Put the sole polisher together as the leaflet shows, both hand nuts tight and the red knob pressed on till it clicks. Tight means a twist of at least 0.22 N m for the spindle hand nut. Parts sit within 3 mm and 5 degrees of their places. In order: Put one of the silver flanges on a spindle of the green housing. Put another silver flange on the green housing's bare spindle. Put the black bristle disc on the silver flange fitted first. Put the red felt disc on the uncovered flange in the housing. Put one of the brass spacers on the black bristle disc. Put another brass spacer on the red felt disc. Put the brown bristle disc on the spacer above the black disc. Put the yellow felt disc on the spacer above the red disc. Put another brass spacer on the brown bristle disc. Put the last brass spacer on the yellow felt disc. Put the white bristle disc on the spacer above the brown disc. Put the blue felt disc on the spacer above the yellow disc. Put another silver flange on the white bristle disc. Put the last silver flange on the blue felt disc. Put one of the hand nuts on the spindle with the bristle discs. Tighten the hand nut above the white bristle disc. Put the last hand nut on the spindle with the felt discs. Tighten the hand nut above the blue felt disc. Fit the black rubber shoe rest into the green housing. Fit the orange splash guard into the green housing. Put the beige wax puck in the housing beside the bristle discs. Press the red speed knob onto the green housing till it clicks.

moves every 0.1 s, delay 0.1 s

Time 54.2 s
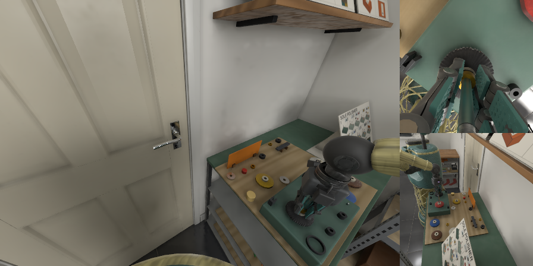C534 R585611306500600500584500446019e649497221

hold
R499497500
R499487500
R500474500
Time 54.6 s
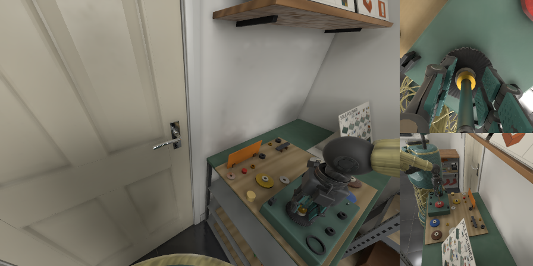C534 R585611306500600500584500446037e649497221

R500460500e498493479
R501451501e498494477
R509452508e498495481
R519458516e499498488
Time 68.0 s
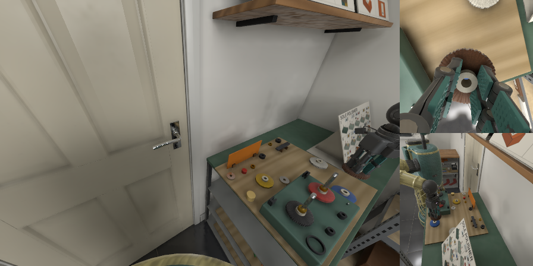C534 R657600341501600501599499487023e664520223

R459471482e492483485
R459472482e492484486
R457473481e492484487
R456475481e491484488
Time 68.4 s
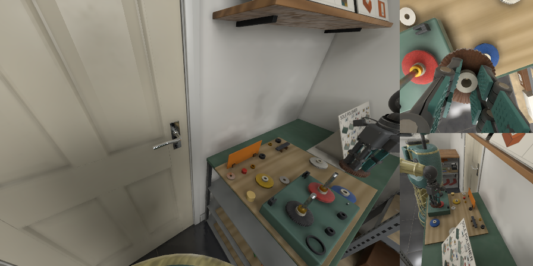C534 R639588333501600501599499487023e660512216

R456478481e490484489
R456480481e490485490
R453483480e491486491
R453488479e491486493
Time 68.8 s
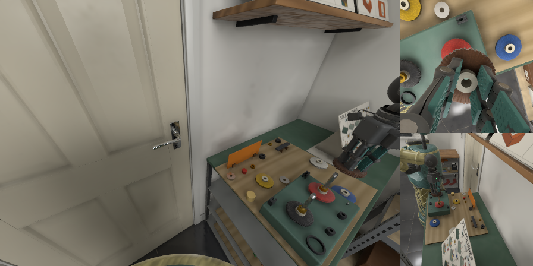C534 R620578324501600501599499487023e656505210

R454498479e491488496
R457508481e493491500
R468517487
R482519493
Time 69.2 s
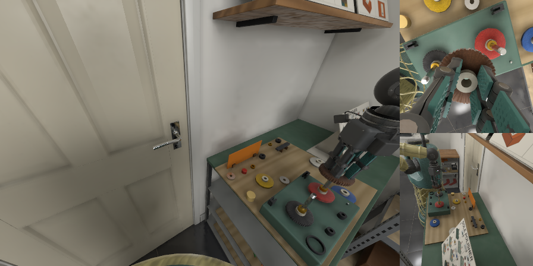C534 R600576315501600500599499487023e652500209

R493513497
R498504499
hold
hold
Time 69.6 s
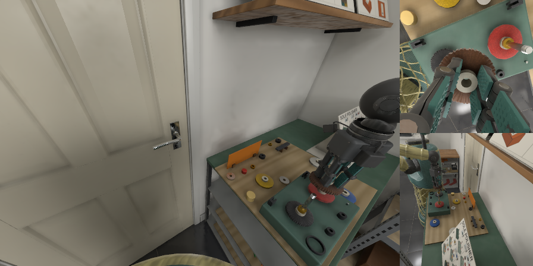C534 R596582313500600500599500487023e652499210

R493500496
R486501492
R482501489e498498498
R480503487
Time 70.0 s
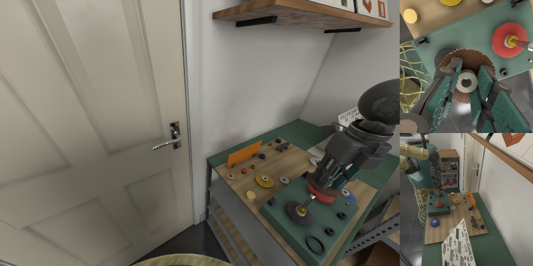C534 R593582311500600500599500487023e651498210

R482504488
R485504491500500501500
R491505496
R498507499500501501500
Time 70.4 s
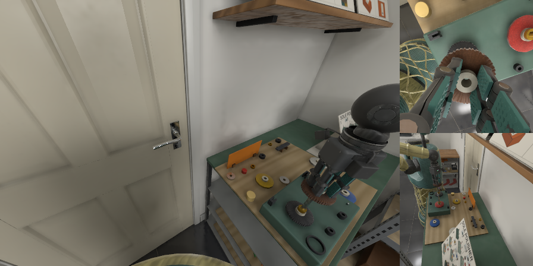C534 R585583306500600500599500487023e650496209

R500508500500507500500
R500508500500512500500
R499504500500509500500
hold
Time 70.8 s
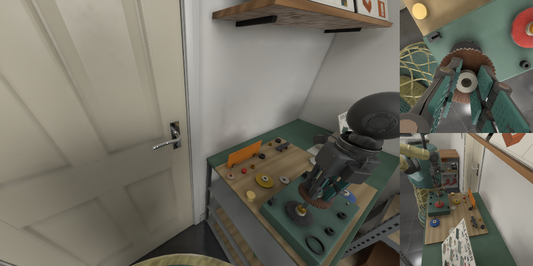C534 R585587306500600500597500477023e648495210

R500500500
hold
R499500501500502500500e502502502
R499504500500509500500
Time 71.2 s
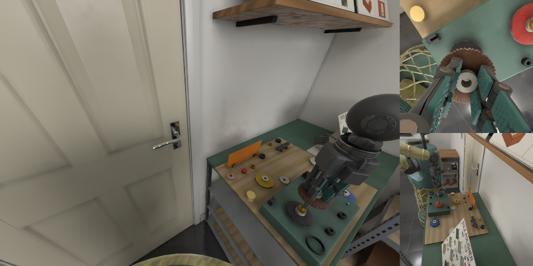C534 R585587306500600500597500475023e648495210

R500508500500516500500
R499510500500519500500
R499511500500518500500e494494504
R499516500500511500500e498499507
